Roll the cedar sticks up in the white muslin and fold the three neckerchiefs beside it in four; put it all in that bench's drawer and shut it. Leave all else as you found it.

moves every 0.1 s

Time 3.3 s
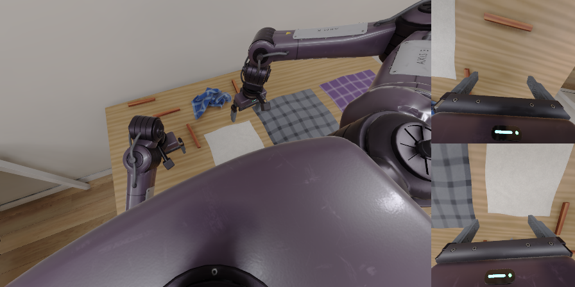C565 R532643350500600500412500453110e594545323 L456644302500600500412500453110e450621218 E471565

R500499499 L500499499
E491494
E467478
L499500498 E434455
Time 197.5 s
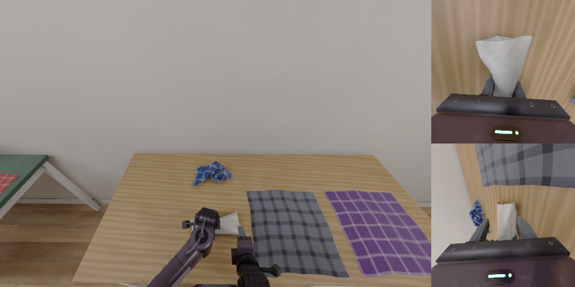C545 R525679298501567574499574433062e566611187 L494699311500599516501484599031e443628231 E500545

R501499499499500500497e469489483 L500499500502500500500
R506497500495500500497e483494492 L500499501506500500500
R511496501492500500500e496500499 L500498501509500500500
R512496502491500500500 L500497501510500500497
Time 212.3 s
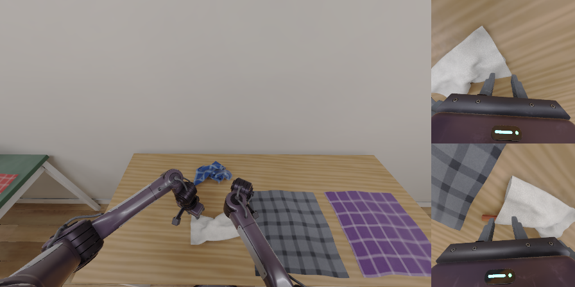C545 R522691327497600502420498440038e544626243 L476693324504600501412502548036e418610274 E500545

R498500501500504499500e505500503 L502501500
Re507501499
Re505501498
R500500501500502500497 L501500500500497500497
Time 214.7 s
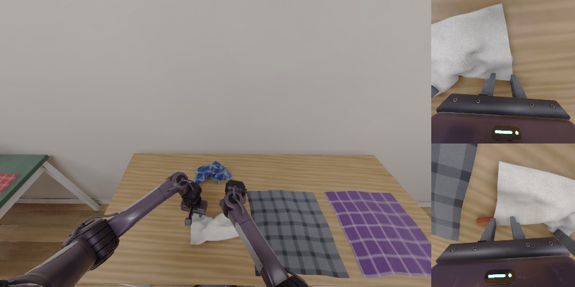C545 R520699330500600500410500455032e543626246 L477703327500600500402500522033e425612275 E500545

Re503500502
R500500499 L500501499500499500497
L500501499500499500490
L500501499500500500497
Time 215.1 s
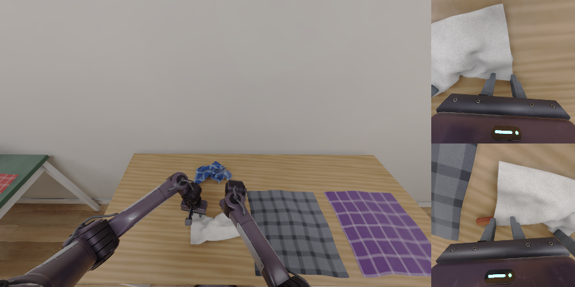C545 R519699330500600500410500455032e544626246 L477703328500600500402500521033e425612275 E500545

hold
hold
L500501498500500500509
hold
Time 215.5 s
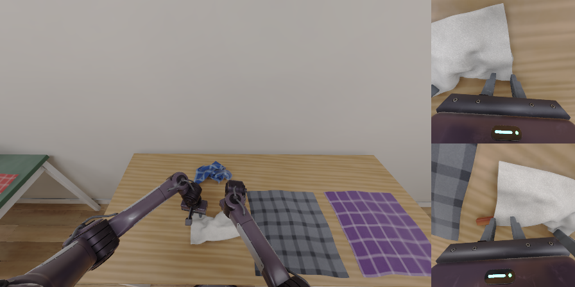C545 R519699330500600500410500455032e544626246 L477703328500600500402500521032e425612275 E500545

hold
hold
R501501499
hold
hold
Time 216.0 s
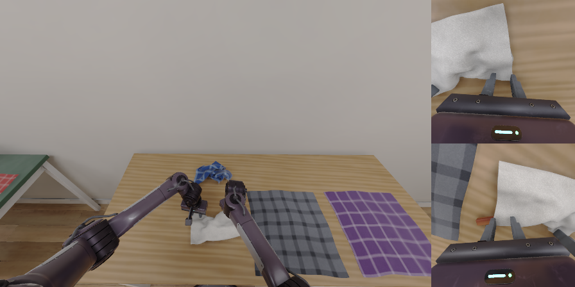C545 R519699330500600500410500455032e544626246 L477703328500600500402500521032e425613275 E500545

R501501499500500500495 L499501498500500500495
hold
L500501498
hold
hold
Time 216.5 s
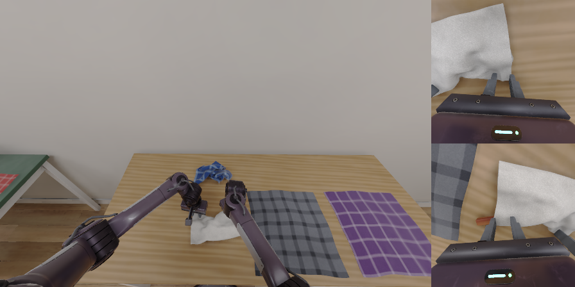C545 R520699330500600500410500455027e544626246 L477703328500600500402500521027e425613275 E500545

hold
R501501499500500500495 L500501498500500500496
hold
L501501498
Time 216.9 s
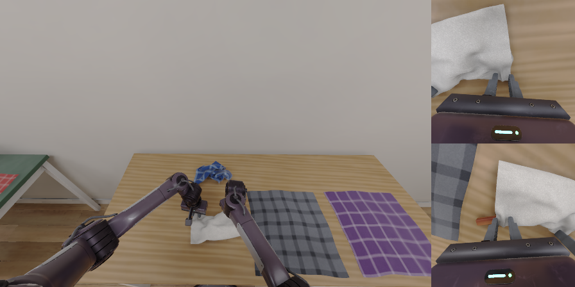C545 R520699330499600500410500456022e544626246 L477703328500600500402500521023e425613275 E500545

hold
hold
hold
hold
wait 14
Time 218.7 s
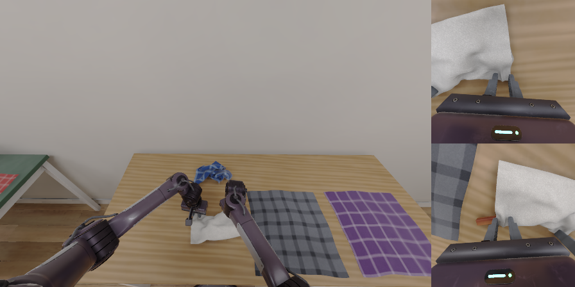C545 R520699330500600500410500456022e544626246 L478703328500600500402500521023e425613275 E500545

hold
hold
hold
hold
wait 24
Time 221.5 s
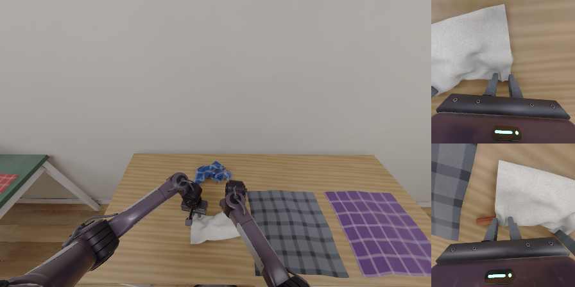C545 R520699330500600500410500456022e544626246 L478703328500600500402500521023e425613275 E500545

hold
R500501499500500500495 L500501498500501500495
hold
L501501498
hold
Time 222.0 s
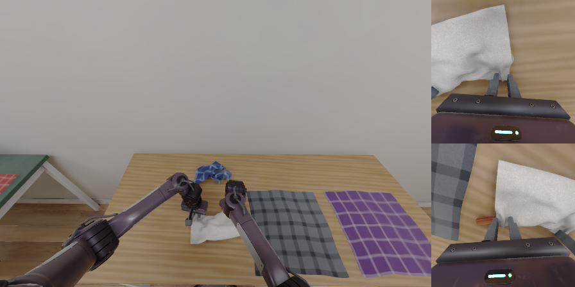C545 R519699330500600500410500456017e544626247 L478703327500600501402500522018e425613275 E500545

hold
R501501499
hold
hold
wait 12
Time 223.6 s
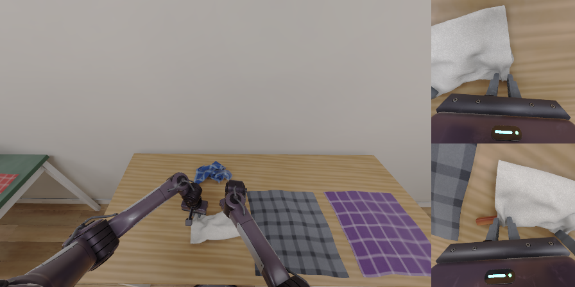C545 R519699330499600500410500456017e544626247 L478703327500600501402500522018e425613275 E500545

hold
hold
hold
hold
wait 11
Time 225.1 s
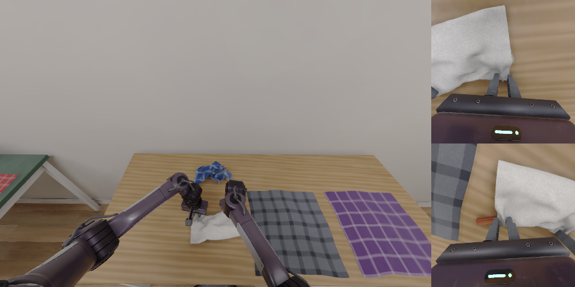C545 R519699330499600500410500456017e544626246 L478703327500600501402500522018e425613275 E500545

hold
hold
hold
hold
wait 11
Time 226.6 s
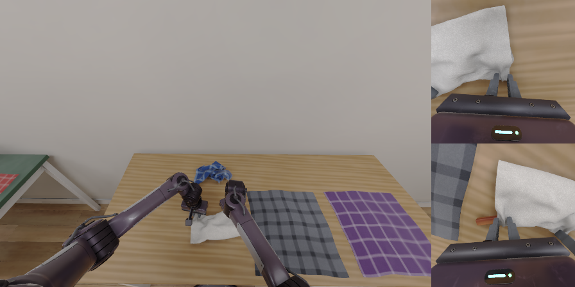C545 R519699330499600500410500456017e544626246 L478703327500600501402500522018e425613275 E500545

R501501499500500500495 L500501498499500500495
hold
L501501498
hold
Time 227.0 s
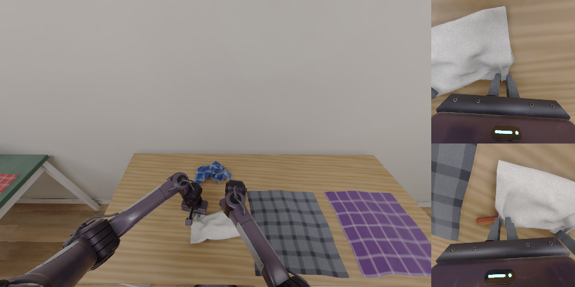C545 R519699330499600500410500456012e544626246 L478703327500600500402500522014e426613275 E500545

hold
hold
hold
hold
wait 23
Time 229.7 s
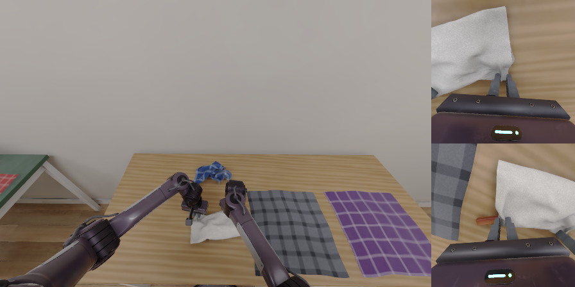C545 R519699330499600500410500456012e544626247 L478703327500600500402500522013e426613275 E500545

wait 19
R501501499500500500497 L500501499500500500496
R501501499500500500497
R501501499500500500497 L501501498
R501501499500500500497
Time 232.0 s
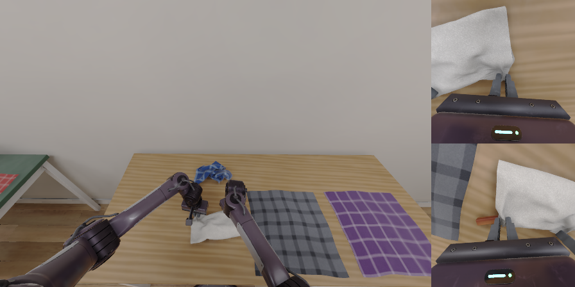C545 R520699330499600500410500456009e544626247 L478703327500600500402500522009e426613276 E500545

R500501499500500500505
hold
hold
R501501498500500500505 L500501498500500500497
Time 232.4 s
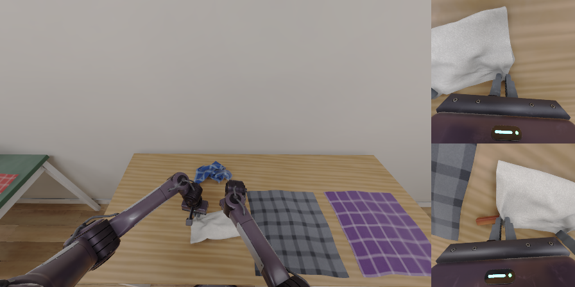C545 R519699330499600500410500456004e544626247 L478703327500600500402500522004e426613275 E500545

L501501498
R501501499500500500505 L500501498500500500497
hold
R501501499500500499505
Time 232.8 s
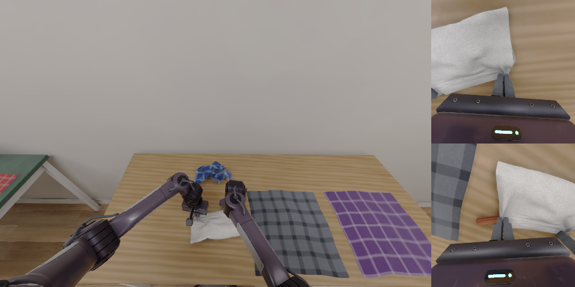C545 R519699330500600500410500456002e544626246 L478703327501600500402501521002e426613275 E500545

L500501499500500501505
R501501499500500500500
hold
hold
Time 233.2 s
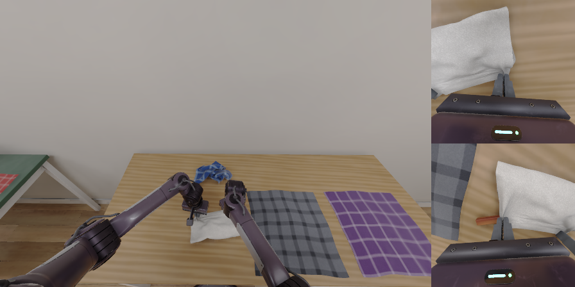C545 R519699330500600500410500456002e544626247 L478703327500600500402500521002e426613276 E500545

hold
hold
hold
R501496498501501500500 L500496498501499500500
R501492496503503500500 L500491497503499500500
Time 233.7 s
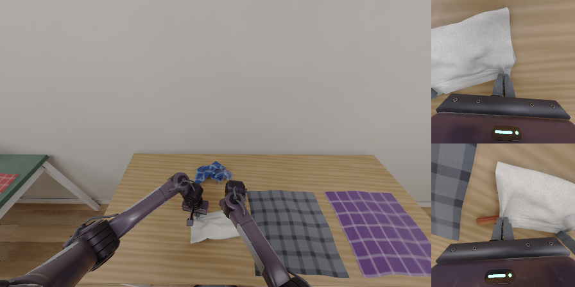C545 R519699330500600501410500456002e544626246 L479702327500600501402500521002e425613275 E500545

R500487495504505500500 L500486496504499500500
R499484493505505500500 L500483495505498500500
R500485492506506501500 L500483494505497500500
R501487490506506501500 L501484493506497500500
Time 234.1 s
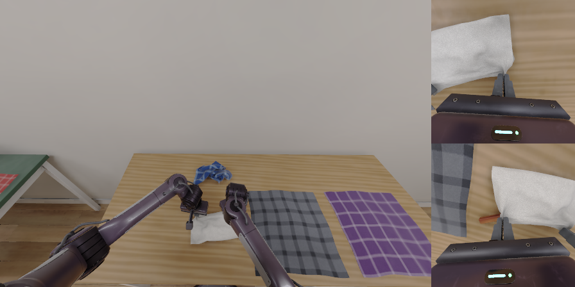C545 R519692327499600509406503465002e547627240 L479695325500600509401499517002e420614271 E500545

R500487490506506501500 L501485492507498500500
R500488489507507501500 L501486491507498499500e485498491
R500489488507506501500 L501486490507497499500e485498492
R500489488507506501500 L501486490507497499500
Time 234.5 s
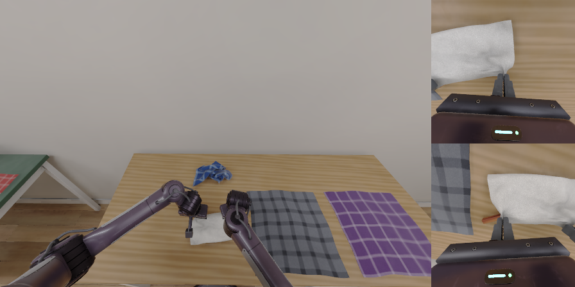C545 R519687322499598520403504475002e552628232 L479688321501598520401498513002e414613267 E500545

R500489488507506502500 L501486490508497500500
R501489487507506502500 L501487490508497500500
R500489487508506501500 L501487490507498499500
R500489487508506501500e507497483 L501487488507498499500
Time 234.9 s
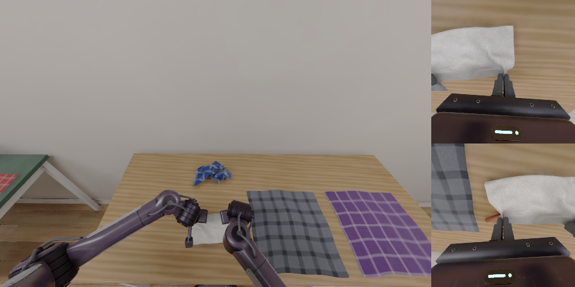C545 R519682317499595531401505484002e556627224 L479682317501595531400498509002e407612262 E500545

R500488485508506502500e505496481 L501487487508497500500
R500488484508506502500 L501487485508497499500
R501489483508506502500 L501487483508498499500
R501488482508505502500 L501487483509498499500
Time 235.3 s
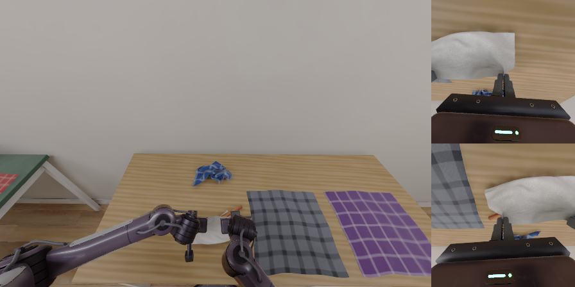C545 R519677311500591541400503493002e559625214 L479677312500591541400498505002e400608261 E500545

R501488481508505502500 L501487482509498499500
R500489482508505502500 L501488482508498499500
R500491485506504502500 L501491485506498499500
R501493489504502501500 L499494489504498499500
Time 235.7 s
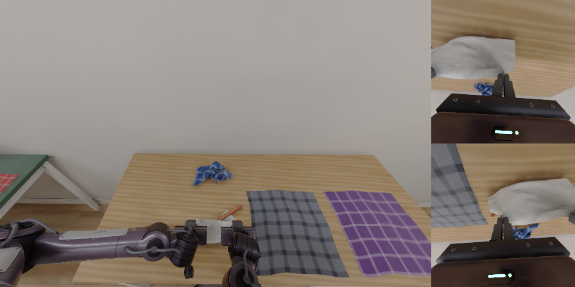C545 R519672303500586552400500500002e562622205 L479672304500585552400500501002e394597270 E500545

R501496494503501501500 L499497493
hold
R500500499500500500500
L501500499
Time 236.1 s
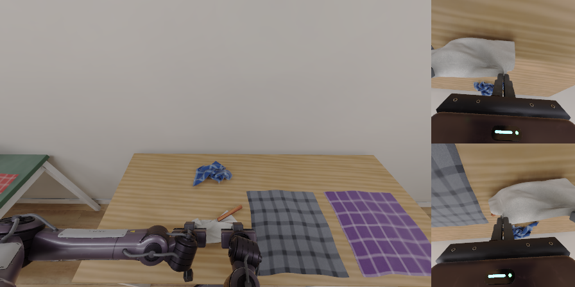C545 R519672302500585553400500501002e564621203 L479672303500585553400500500002e394595272 E500545

hold
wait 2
R501500499
R502500499
hold
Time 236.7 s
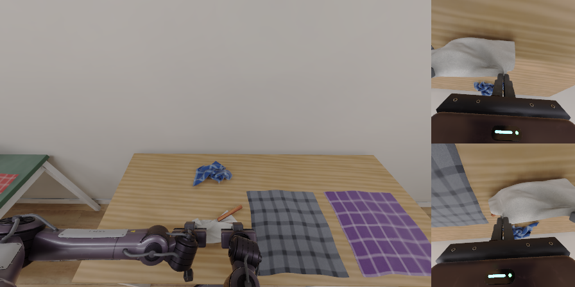C545 R519672302500585553400500501002e564621203 L479672303500585553400500500002e394595272 E500545

R501500499
hold
hold
hold
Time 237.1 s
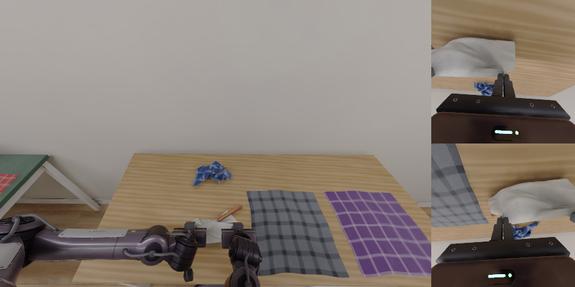C545 R519672302500585553400500501002e564621203 L479672303500585553400500500002e394595272 E500545

hold
hold
hold
hold
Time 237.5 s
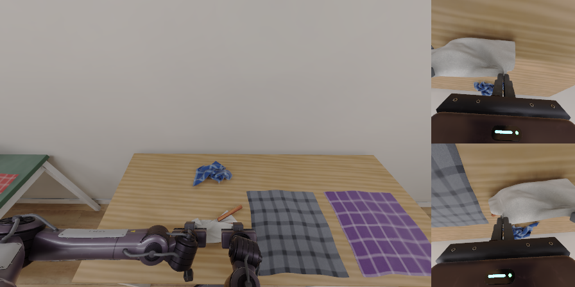C545 R519672302500585553400500501002e564621203 L479672303500585553400500500002e394595272 E500545

hold
hold
hold
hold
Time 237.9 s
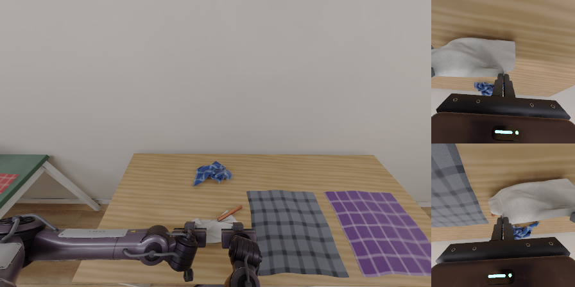C545 R519672302500585553400500501002e564621203 L479672303500585553400500500002e394595272 E500545

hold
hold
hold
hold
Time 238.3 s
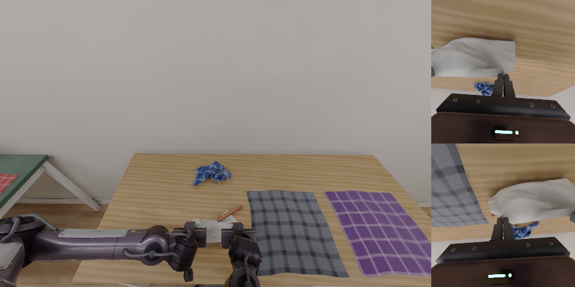C545 R519672302500585553400500501002e564621203 L479672303500585553400500500002e394595272 E500545

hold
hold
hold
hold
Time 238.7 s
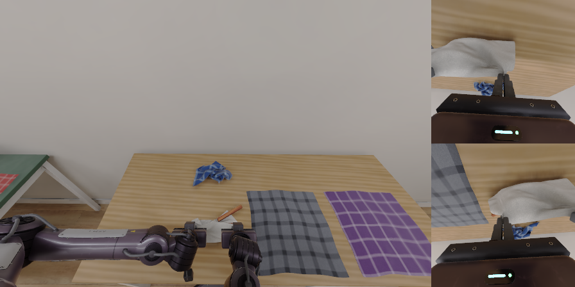C545 R519672302500585553400500501002e564621203 L479672303500585553400500500002e394595272 E500545

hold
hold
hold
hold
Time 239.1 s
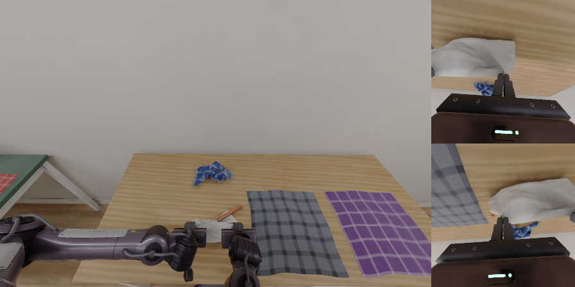C545 R519672302500585553400500501002e564621203 L479672303500585553400500500002e394595272 E500545

R500499499e510503510
Re527505525
Re536505536
Re536502539
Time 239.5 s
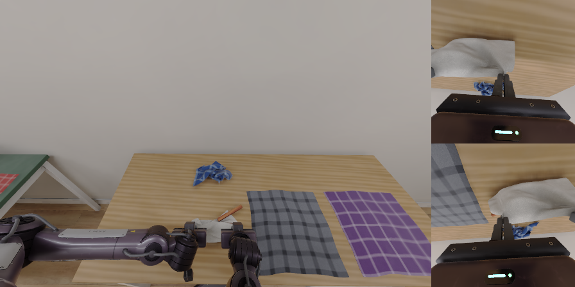C545 R519672302500585553400500501002e574623212 L479672303501585553400500500002e394595272 E500545

Re532499540
Re529496540
Re525494540
Re522491539
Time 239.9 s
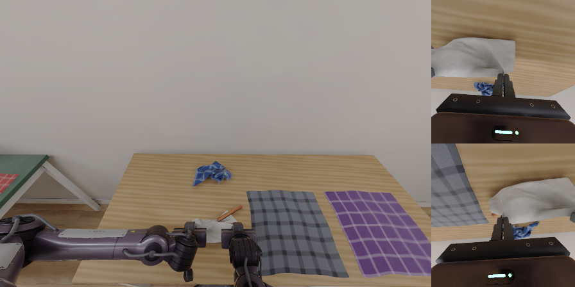C545 R519672302500585553400500501002e587621230 L479672303500585553400500500002e394595272 E500545

Re520489537
Re517487535
Re515486532
Re514486529
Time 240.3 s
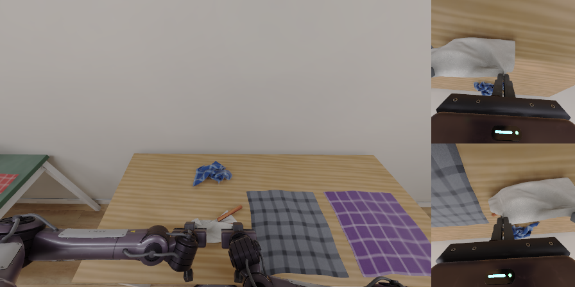C545 R519672302501585553400500501002e595616246 L479672303500585553400500500002e394595272 E500545

Re512486525
Re511485521
Re510485518
Re509487515
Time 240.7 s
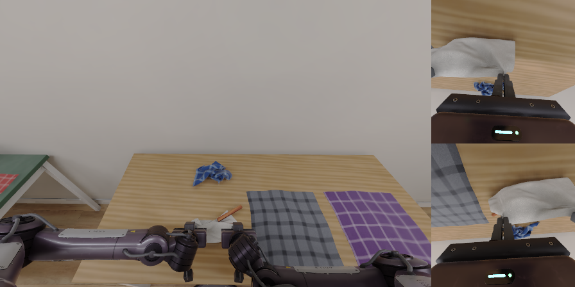C545 R519672302501585553400500501002e600609257 L479672303500585553400500500002e394595272 E500545

Re508488512
R500499498e507489509
Re506490507
Re505492506
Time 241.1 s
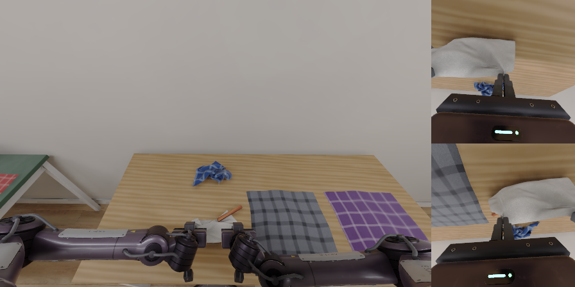C545 R519672302500585553400500501002e603603263 L479672303500585553400500500002e394595272 E500545

Re504492506
Re503493505
R499496499500500500500 L500496499501500500500
R500491499501500500500 L500491500502500500500
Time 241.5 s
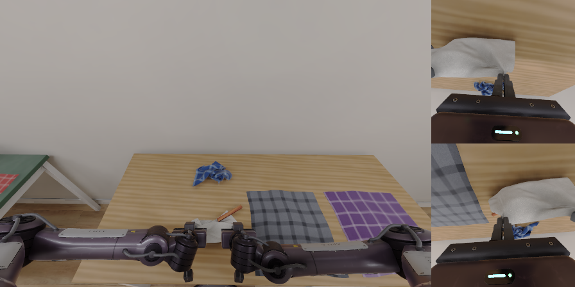C545 R519671303500585553400500501002e604600266 L479671303500585553400500500002e394594272 E500545

R500486500503500500500 L500486501503500500500
R500481502504500500500 L500481502504500500500
R500479503504500500500 L499479504505500500500
R500479503504500500500 L499479503505500500500
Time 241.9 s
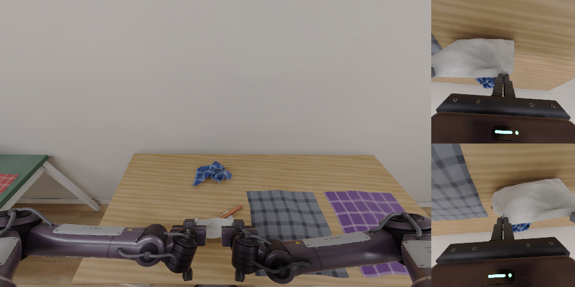C545 R519665303500582557400500501002e605594272 L479665304501582557400500501002e393591274 E500545

R500479503505501500500 L500479503504500500500
R500478502505501500500e500485513 L500479502504500500500
R500478501504500499500e502488509 L500479502505500500500
R500479501504500499500e500490509 L500478502505500501500
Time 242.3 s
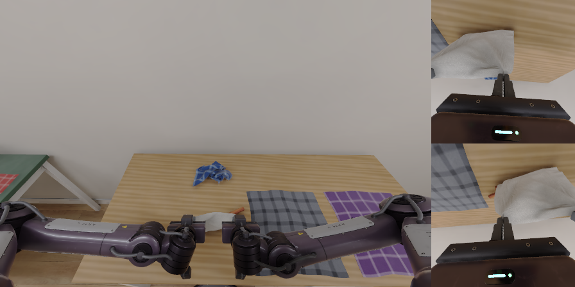C545 R519654305501578563400500501002e605587279 L479654306501578563400501501002e392587276 E500545

R500479502505500500500e500488509 L501478502505500501500
R500478502505500500500e501489507 L500479502505499500500
R501479502504500500500e501491504 L500479502504500500500
R501480501503500500500e502493502 L500479502503500500500
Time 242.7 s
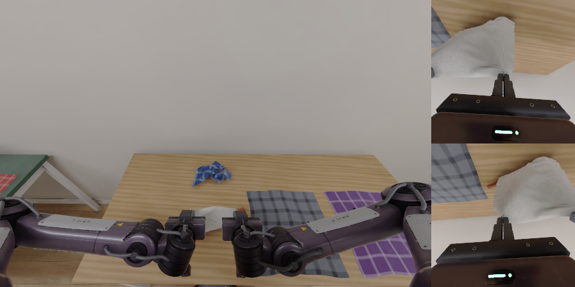C545 R519645307501573568400500501002e604581283 L479645307501573568400500501002e391585277 E500545

R500479501503500500500 L499479501503500500500
R500479502 L500479501503500500500
R500479502502500500500 L500479502
R501479502 L501479502
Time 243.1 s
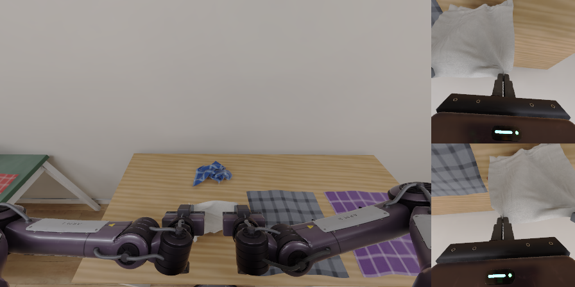C545 R519636308500571570400500501002e606580282 L479635309500571570400500501002e389586273 E500545

R500482502 L501483501
R500488500 L500488501
R500491500 L502490500e501510491
R500491500 L506490499501501499500e506527478
